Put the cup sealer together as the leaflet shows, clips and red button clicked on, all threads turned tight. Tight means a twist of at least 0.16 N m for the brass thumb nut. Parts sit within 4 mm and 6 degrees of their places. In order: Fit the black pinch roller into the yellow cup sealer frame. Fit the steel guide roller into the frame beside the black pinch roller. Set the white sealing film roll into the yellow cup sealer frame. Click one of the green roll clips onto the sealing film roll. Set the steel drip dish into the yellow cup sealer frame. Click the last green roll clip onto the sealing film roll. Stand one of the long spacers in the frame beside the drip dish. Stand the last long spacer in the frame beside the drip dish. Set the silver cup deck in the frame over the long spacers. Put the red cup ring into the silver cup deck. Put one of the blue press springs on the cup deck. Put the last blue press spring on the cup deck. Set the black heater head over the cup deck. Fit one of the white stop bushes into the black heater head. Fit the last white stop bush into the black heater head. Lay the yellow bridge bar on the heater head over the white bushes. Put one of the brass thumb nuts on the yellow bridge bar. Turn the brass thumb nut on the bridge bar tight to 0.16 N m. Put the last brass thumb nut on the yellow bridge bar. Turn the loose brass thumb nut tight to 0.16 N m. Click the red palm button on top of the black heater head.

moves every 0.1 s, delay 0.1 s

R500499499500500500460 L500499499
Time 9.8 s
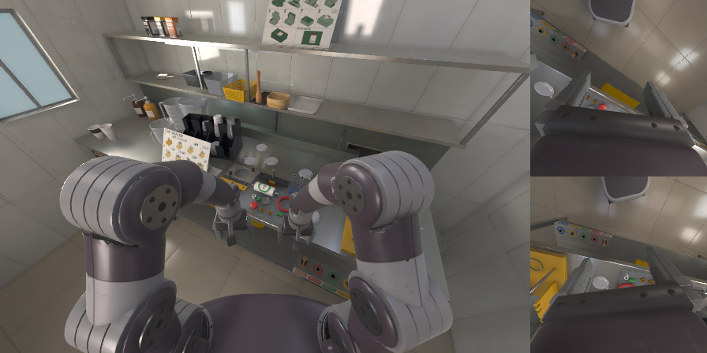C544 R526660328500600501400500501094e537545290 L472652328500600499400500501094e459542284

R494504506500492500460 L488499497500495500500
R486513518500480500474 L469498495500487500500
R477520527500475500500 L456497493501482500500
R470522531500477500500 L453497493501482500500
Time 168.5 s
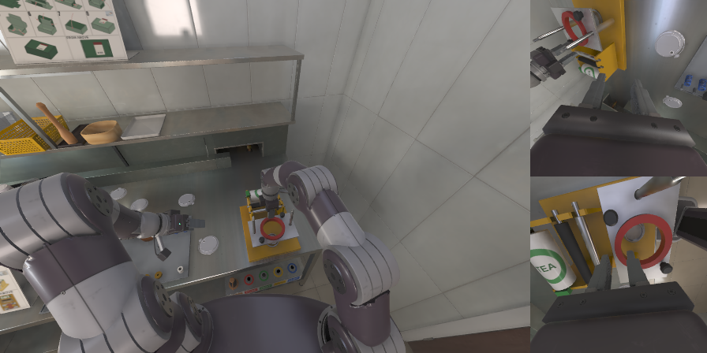C544 R505672367500600500523500403030e525573316 L436649338545576546412545511046e436547280

L465521513515507511500
L459532513510503509500
L456538513507500509500
L456541512506499508500
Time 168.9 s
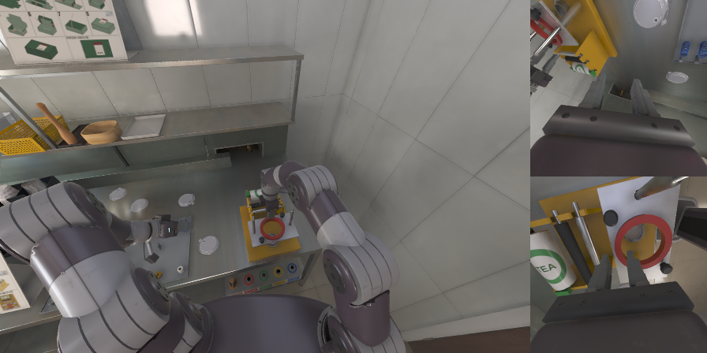C544 R505672368500600500523500403030e525573316 L421659344539572558408528528046e426556285

L455542511506499508500
L455541511506499508500
L456540512505498508500
L456541513505498508500
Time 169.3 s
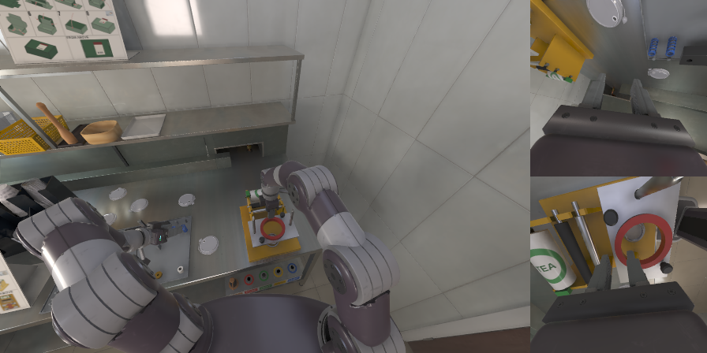C544 R505672367500600500523500403030e525573315 L401677350532570564406516529046e411573292

L456541513505499508500
L456540512506499508500
L458538511506498508500
L472526507504498506500
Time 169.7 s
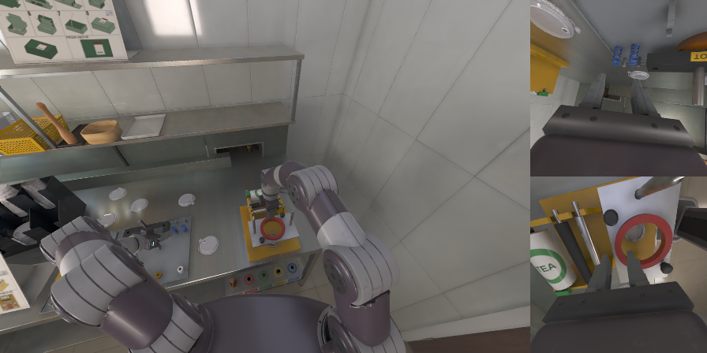C544 R505672367500600500523500403030e525573315 L383695355524567570404504529046e399593295

L487512503
hold
L501499500
hold
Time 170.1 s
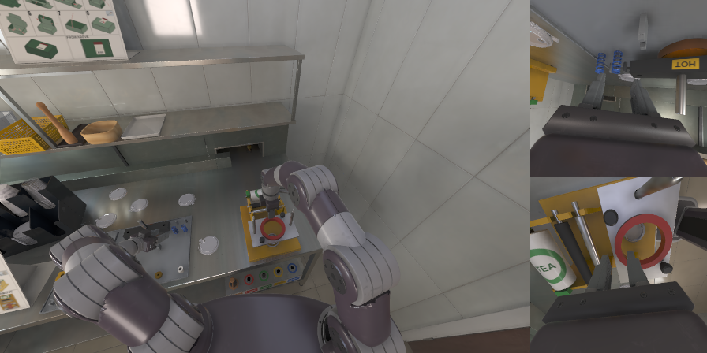C544 R505672367500600500523500403030e525573315 L377700357521566572404499528046e396603295

hold
hold
L508515514499501500486
L514530527498501500500
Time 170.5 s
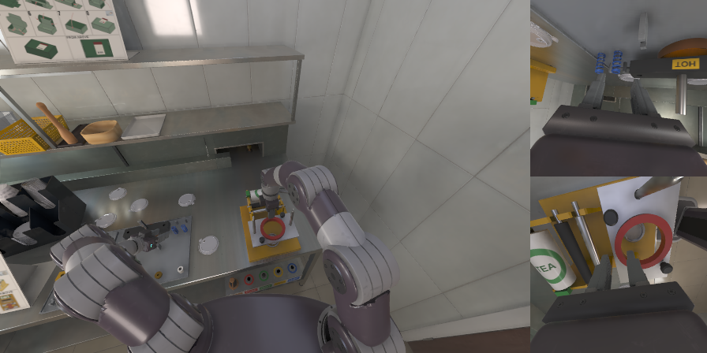C544 R505672367500600500523500403030e525573315 L377701358520566572404499528046e396603296

L515533530
L511525525
L507516516
L504509510
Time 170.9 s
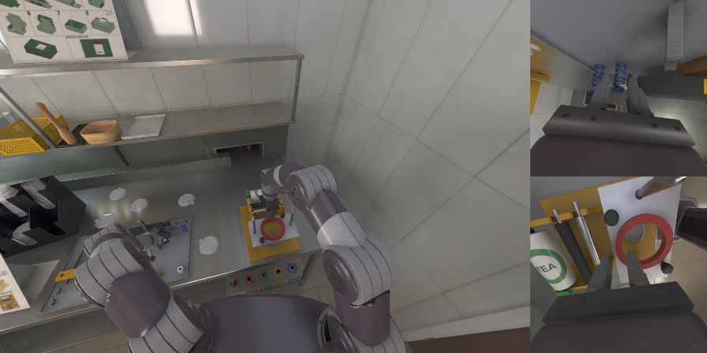C544 R505673367500600500523500403030e525573315 L382714369522568570404500529032e398615303

L502503505
L502501501
hold
hold
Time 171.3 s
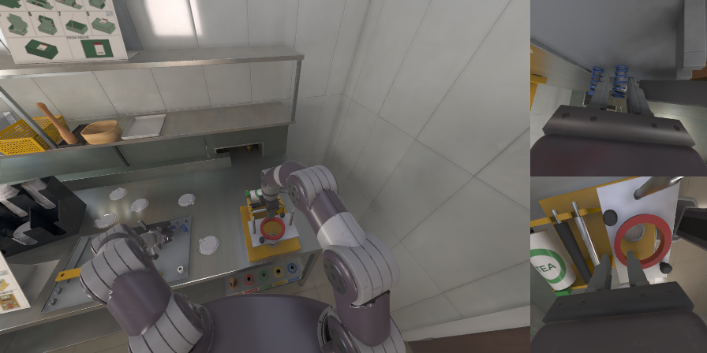C544 R505672367500600500523500403030e525573316 L382715372521567571404500529032e399618306

hold
L501500499500500499468
L501499499
hold
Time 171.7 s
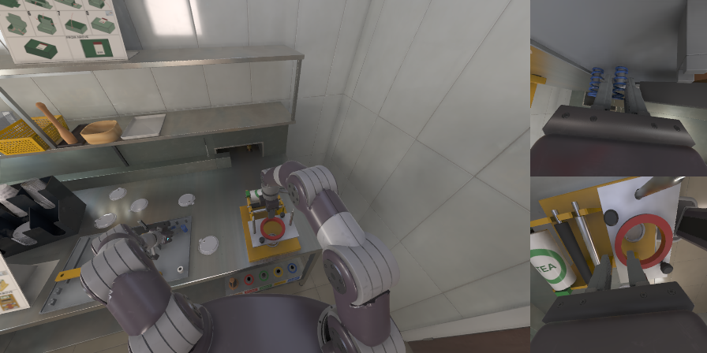C544 R505672367500600500523500403030e525573315 L383716372521567571404500529024e399618305

hold
hold
hold
R513486483498505505500 L501485499
R524474466496510511520 L501470499
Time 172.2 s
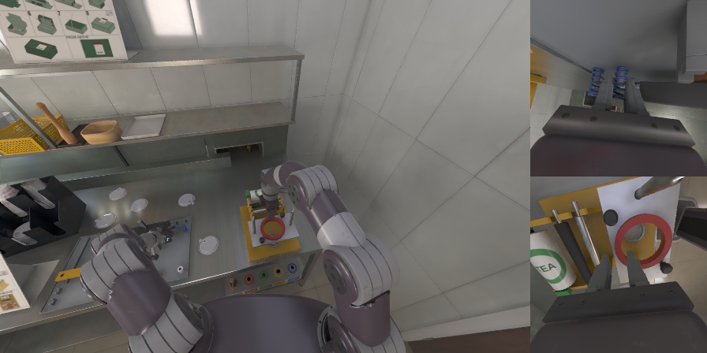C544 R505672367500600500523500403030e525573315 L383716372522567571404501529023e399618305

R524476457496514516500 L503457498
R519484455496518519500 L508452499500501500500
R516491460497522519500 L523455505497504496500
R516498466499525517500 L541463510493508491500
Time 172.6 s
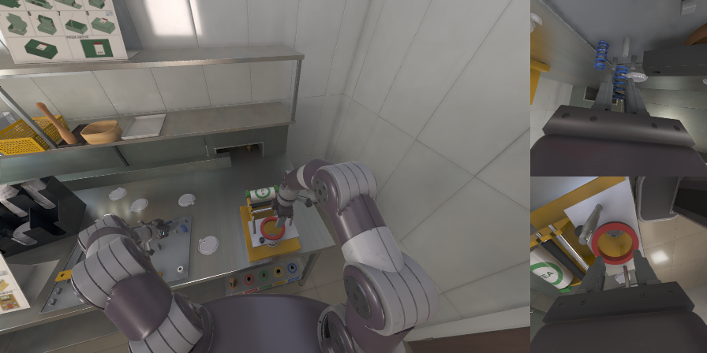C544 R513664352479598498504498400050e537560304 L383700372521567571404500529023e401604305

R521509469499527512500 L554469512491510489500
R524516473498526507500 L559474511491511489500
R517513482498517503500 L562476509490512491500
R507504492 L563478506489513493500
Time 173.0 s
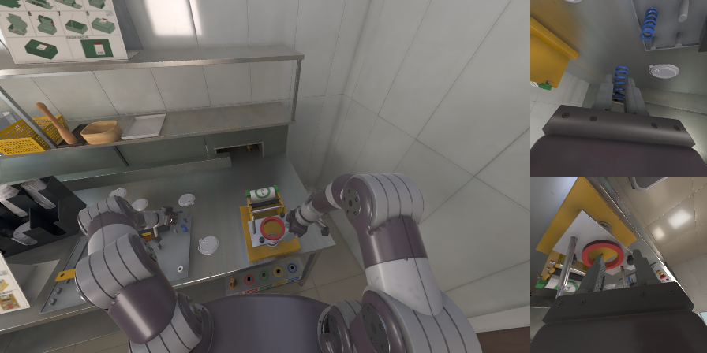C544 R521667339462592508467495406050e546558293 L403687376538571559409516539023e409591310

L562477505489513495500
L561476504489513496500
L560474501489512498500
R501500498 L560472498489512500500
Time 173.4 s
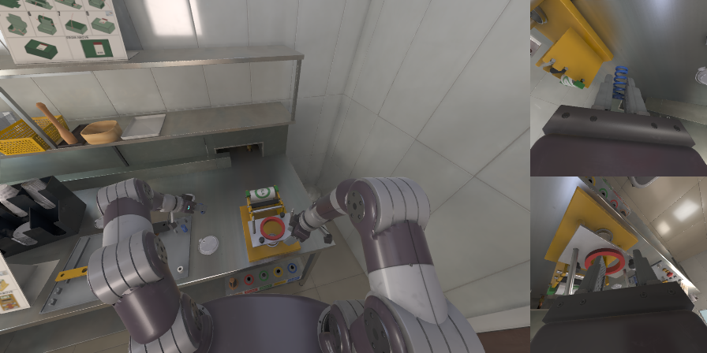C544 R523668337462592509462494408050e546558292 L429677379552576539419530551023e421582316

L558470496489511503500
L556469496489510506500
L554468496491509508500
L553467497492509510500
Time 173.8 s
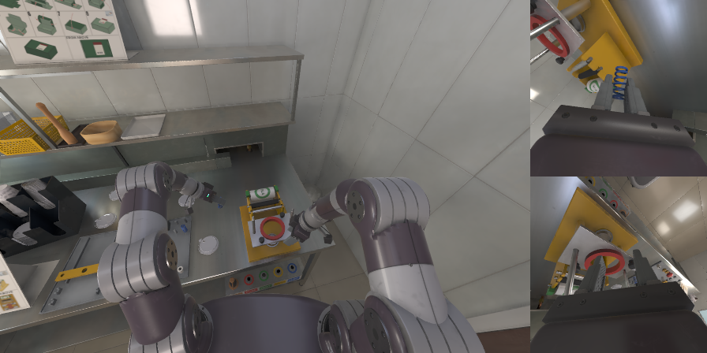C544 R523668337462592509463494408050e546558292 L452665378553583519426535557023e435572317

L552467497494508511500
L553467498497507511500
L553469498501507509500
L554469499505508506500
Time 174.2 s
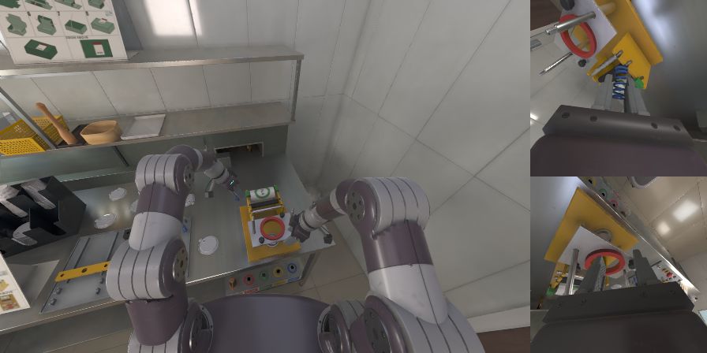C544 R523668337462592509463494407050e546558292 L474652377540591506428528563023e451563315

L555470499507508504500
L554471498507508504500
L554470498506508504500
L550472499506507503500
